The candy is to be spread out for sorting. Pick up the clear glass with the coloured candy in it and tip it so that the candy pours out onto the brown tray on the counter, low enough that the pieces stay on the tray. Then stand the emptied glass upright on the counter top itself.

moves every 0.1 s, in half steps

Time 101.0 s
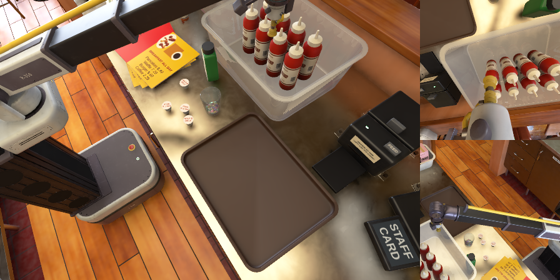C564 R531613378500600500446500584040e507572378

hold
R494502498504502496500
R484504495511506493500
R465508486521512483500
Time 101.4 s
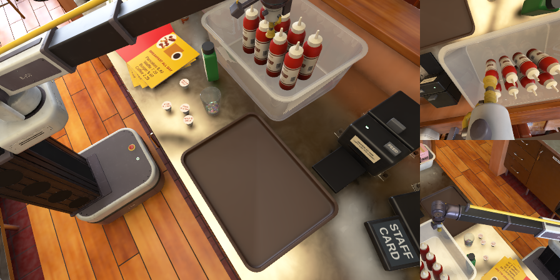C564 R529613377503600504449498586040e505572376

R445514478534520474500
R430520471544528469500
R422526471552532467500
R422530469556536470500
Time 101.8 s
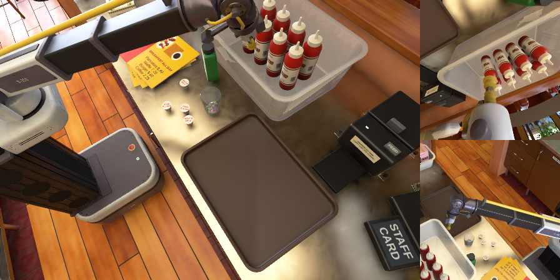C564 R516618372527591531463480591040e483579362

R422534469558538474500
R426534469560540478500
R428536471559540484500
R430538473561540488500
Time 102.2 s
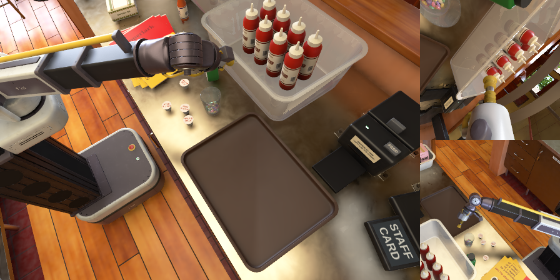C564 R501624367550569553483449584040e456595347

R432538473561540490500
R432540473563540494500
R434540473562538498500
R436542476562536500500
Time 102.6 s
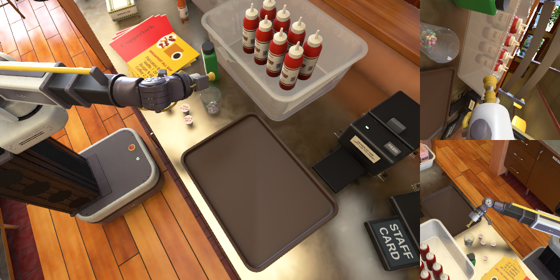C564 R488632361567543561500418558040e434613340

R438544476562536502500
R440546476564536506500
R441548478566534508500
R443550478565532510500
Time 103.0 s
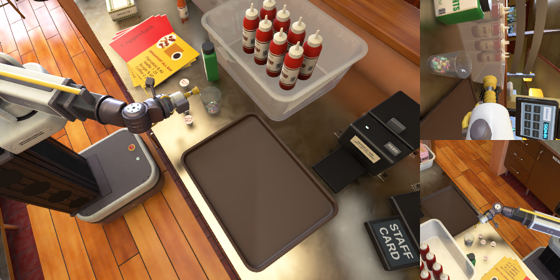C564 R476641357580520557512402517040e416630338

R447550480563530510500
R455550485559526512500
R465546490551520512500
R476536492537514511500
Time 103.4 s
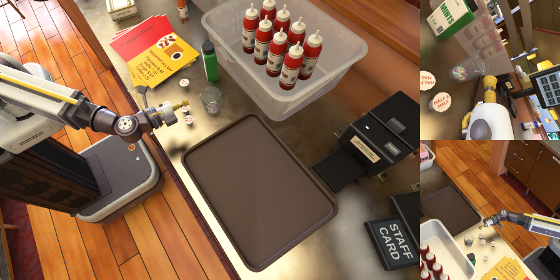C564 R468651354588506548519405477040e403644340

R486524495524508506500
R494514500514504503500
hold
hold
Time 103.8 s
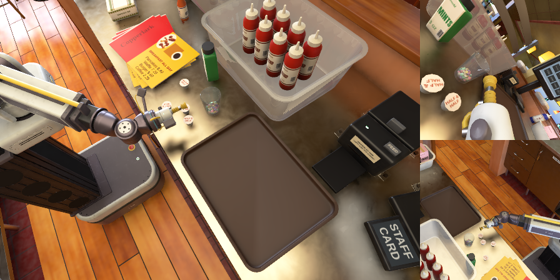C564 R467653354589503546520408468040e401648341

hold
R502508502500500500500
R508518507502500498460
R515534517504500494500
R522546524505500492500
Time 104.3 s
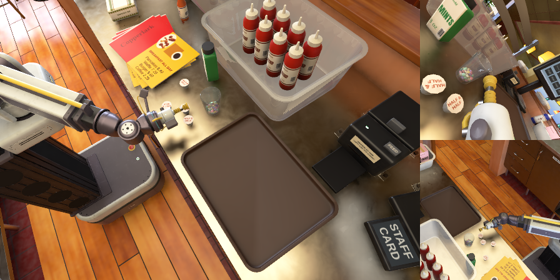C564 R468656355589501546519408466040e402652342

R530544530505500490500
R538532531505500490500
R536518527
R529508518502498498500
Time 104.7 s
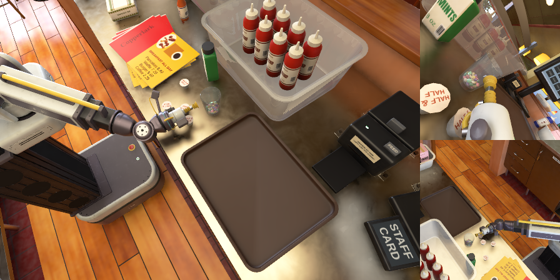C564 R475663361589495546513408464000e408660346

R519500511
R516498507
R512500507
R510500505
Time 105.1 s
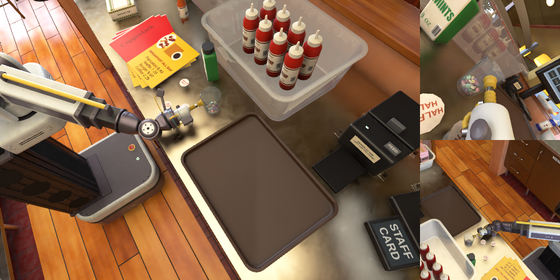C564 R478663363588494546513408463000e412660347

R506498504
R502496502
R500488500
R500482500
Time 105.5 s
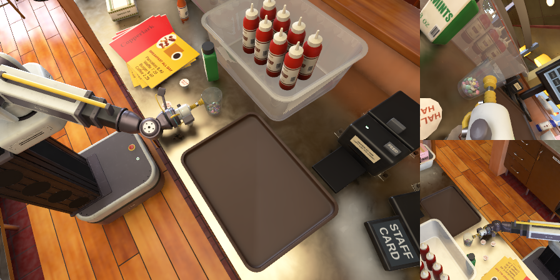C564 R479662363588495546513408463000e412660348

R500472500
R500466500
R500466500
R500472500
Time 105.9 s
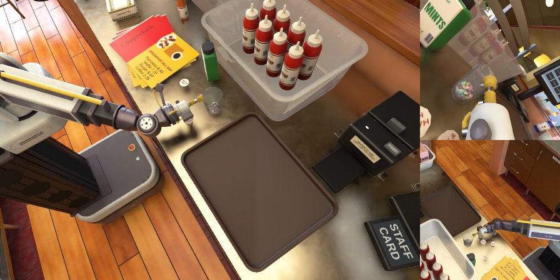C564 R479657363588495546514408463000e412655348

R500482500
hold
hold
hold
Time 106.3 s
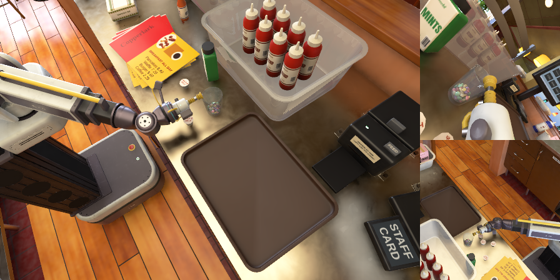C564 R479654363588495546514408463000e412653348

R492502495500500498540
R485506489
R479518483500496500500
R479530481500494500492
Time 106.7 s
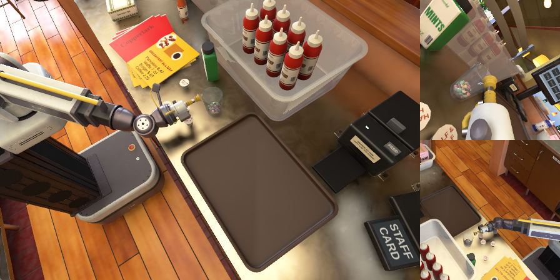C564 R476656361588494547513408463040e410654346

R493538485500492500500
R508538495500494500500
R520526505
R519512509
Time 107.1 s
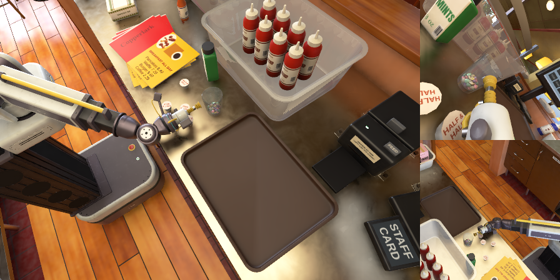C564 R477662360586494550515408464000e412660343

R517502511
R515500509
R512500507
R508500505
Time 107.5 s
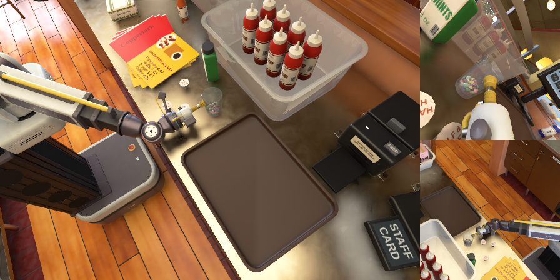C564 R480663362586494550515408464000e415660345

R506500504
hold
R504500502
hold
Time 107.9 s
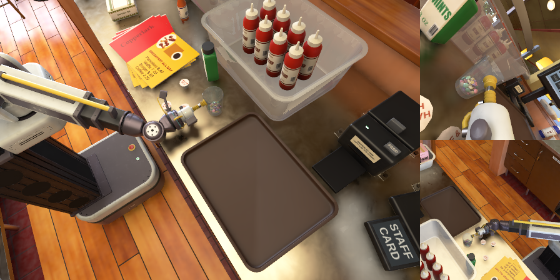C564 R480663362586494550514408464000e415660345

hold
R500496500
R500488500
R500480500
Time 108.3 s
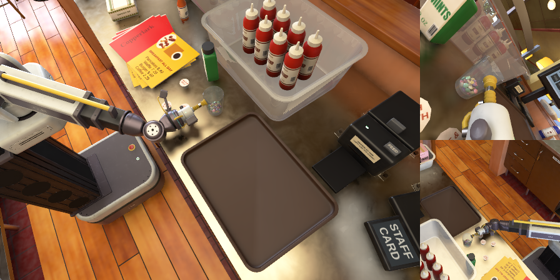C564 R481662362586494550515408464000e416660345

R500470500
R500466500
R500466500
R500470500
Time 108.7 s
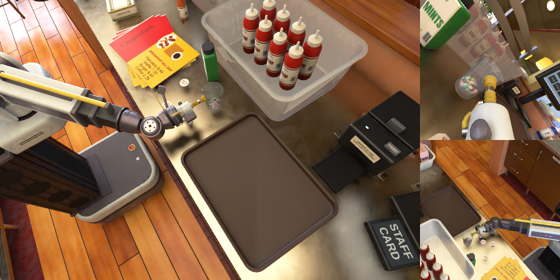C564 R481656362586494550515408464000e415655345

R500480500
hold
hold
hold
R505498490502500500500
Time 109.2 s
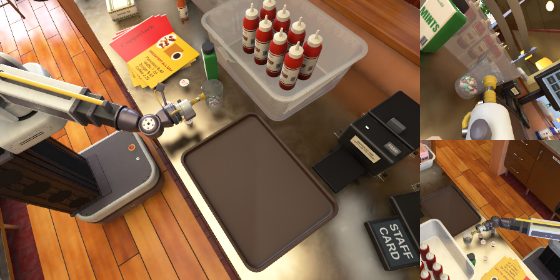C564 R481654362586494550515408464000e415653345

R510496477504502502500
R519494453510504507500
R529492432515506511500
R540488409523506518500
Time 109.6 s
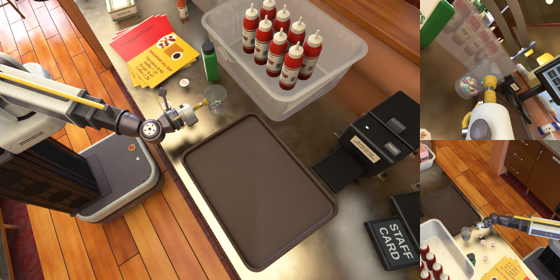C564 R484653354587495548518411458000e418652339

R547486393530508524500
R550486385536510531500
R550490385540510535500
R550492387543508539500
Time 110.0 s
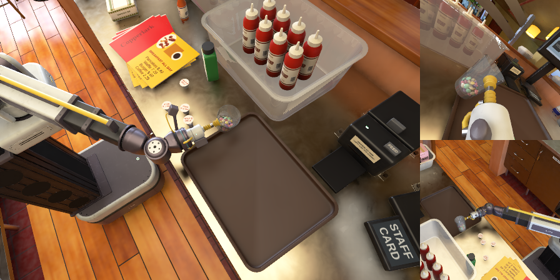C564 R493650333590502543531427439000e427647322

R547498395545508541500
R543504405545508541500
R540510415547506541500
R535518422547506541500
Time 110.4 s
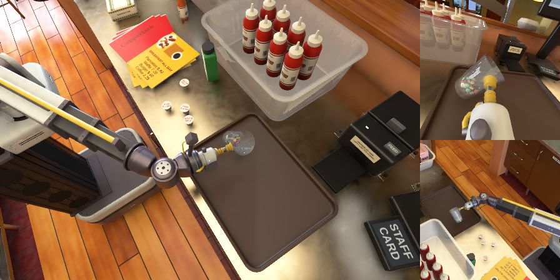C564 R502651313590514541543460419000e436643306

R533524432547504541500
R526530440547504541500
R524534447547502539500
R521536459546502537500
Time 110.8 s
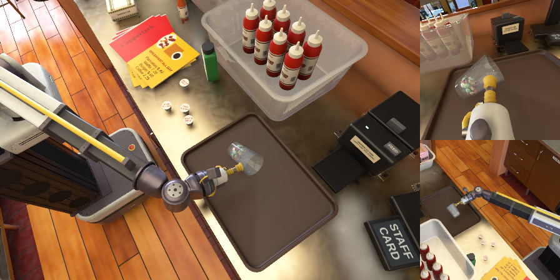C564 R507657301586524546547499412000e445644292

R516536469542500535500
R509526479534500530500
R507516486530500526500
R502506494525500520500
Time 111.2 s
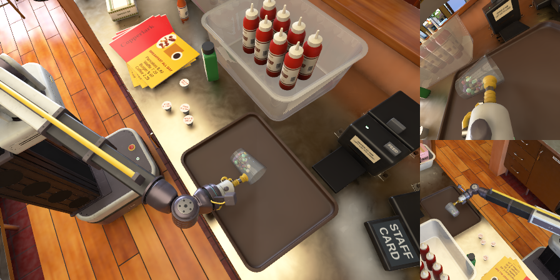C564 R510662296580530552544530415000e450646285

R500500498523500518500
R496496504521500515500
R491496511521500515500
R489496515521500515500
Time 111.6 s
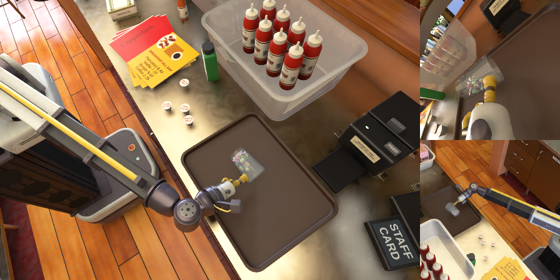C564 R509662297577530557539547421000e451646283

R487496517521500515500
R487494517521500515500
R485492519523500518500
R485490521525500520500
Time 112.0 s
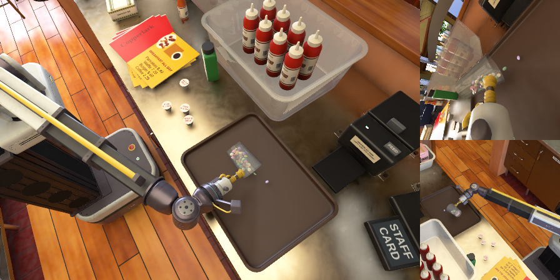C564 R507661300573530561533562429000e450645284

R483488521527500520500
R482486523529500522500
R480486525529500522500
R482490523525500520500
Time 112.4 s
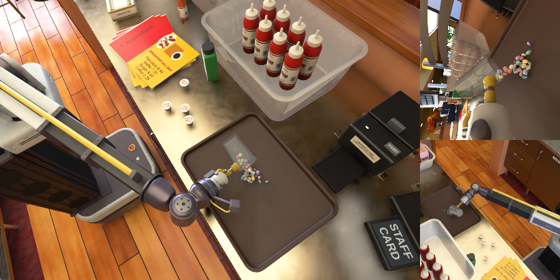C564 R503659304569529566523578442000e449644286

R487496517519500513500
R493498508512500507500
hold
R500500500
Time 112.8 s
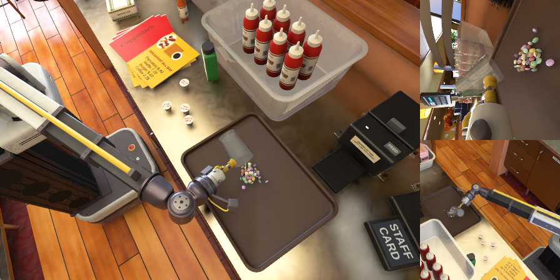C564 R501659307567527569518585450000e448644287

hold
hold
hold
R500498500494500496500
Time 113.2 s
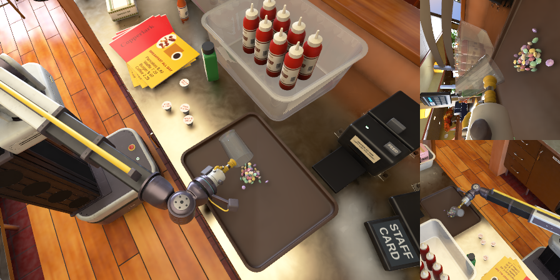C564 R501659307567527569518584449000e448644287

R500498500487500491500
R498498502475500480500
R495498508466500472500
R493500516456500463500
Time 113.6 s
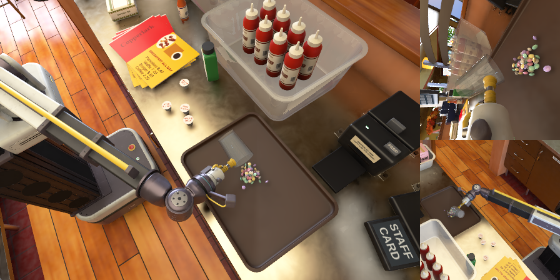C564 R501659307571529564527573437000e446643289

R488502523451500459500
R482508531449500454500
R477508537449500452500
R473496544449500452500
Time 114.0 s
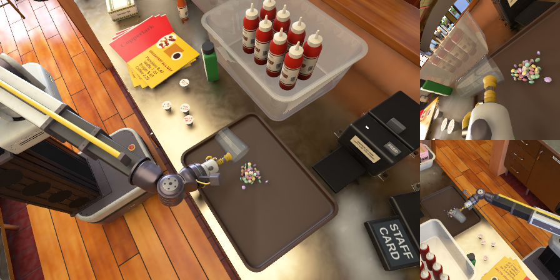C564 R498660313579527555543538418000e439645299

R470480552451500453500
R466470558451498453500
R464470560451498453500
R464474564449496452500
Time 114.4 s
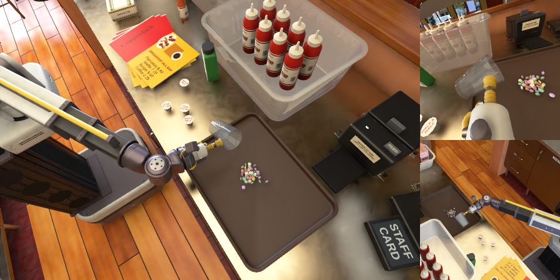C564 R492655323586518547549494413000e429645312

R461476566449496450500
R461480566449494450500
R461486566449494452500
R461492566447494454500
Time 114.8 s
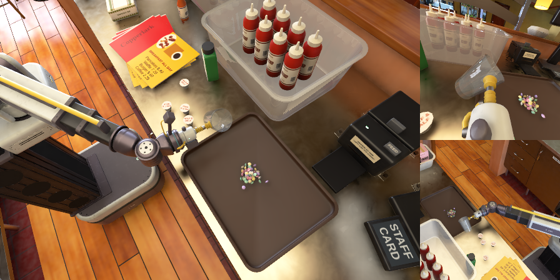C564 R485652336589506546542450425000e419646325

R462498562447494454500
R466506556447494456500
R471516550449494456500
R477534539456494465500
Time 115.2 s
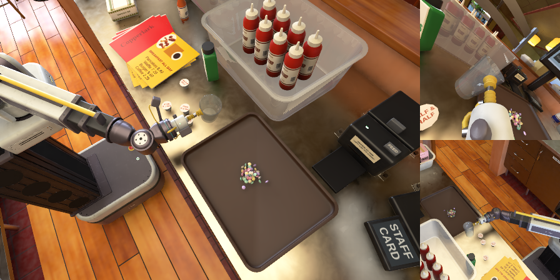C564 R478653348587497549525417450000e413651334

R485548521468496474500
R493546510481498487500
R498534504
R500522502
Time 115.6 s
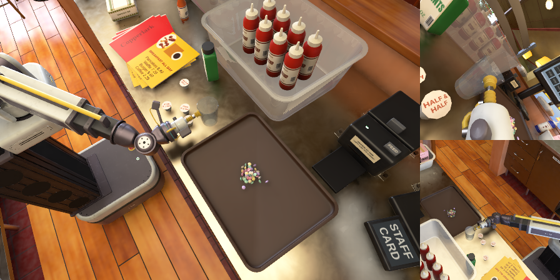C564 R476661350586494551515408464000e412659335

R500512500
R500506500
R500502500
hold
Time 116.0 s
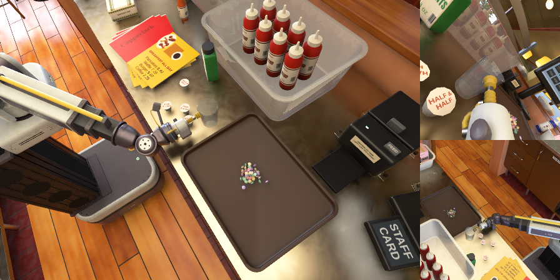C564 R476663350586494551515408464000e412660335

hold
R500502500500500500530
hold
hold
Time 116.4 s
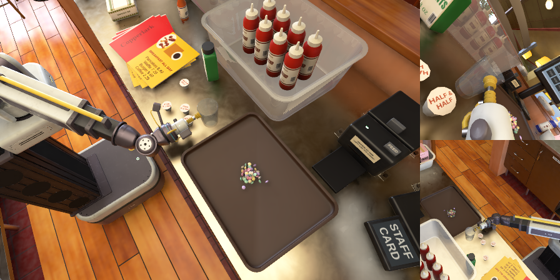C564 R476663350586494551515408464040e412660335

R502500500
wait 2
R496500498
R490498495
R479494489
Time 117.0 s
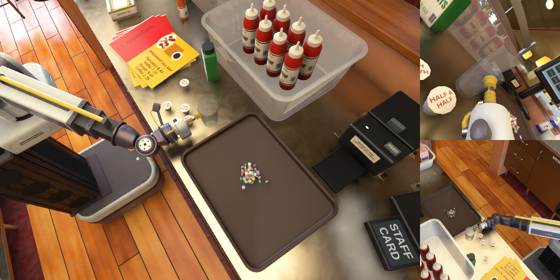C564 R476663350586494551515408464040e411660335

R465488480
R454474473
R448456468
R452444473
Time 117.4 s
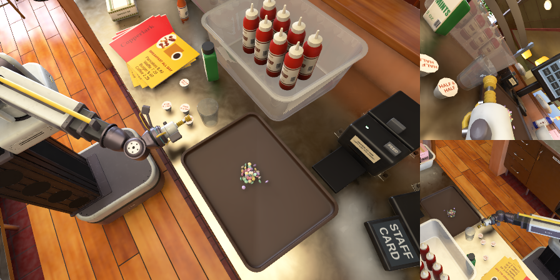C564 R468658345586494551515408464040e404656331

R463444477
R477452484
R487466491
R494480498
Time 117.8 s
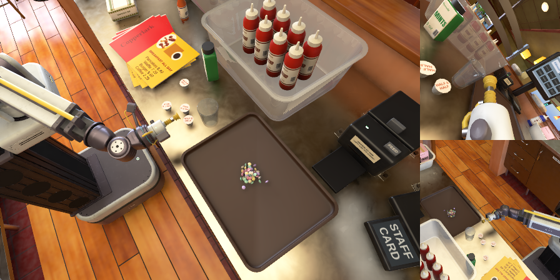C564 R462649342586494551515408464040e399648329

hold
hold
hold
hold
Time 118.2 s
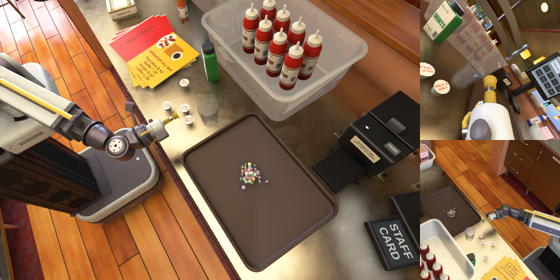C564 R462648342586494551515408464040e398648329

hold
hold
hold
hold
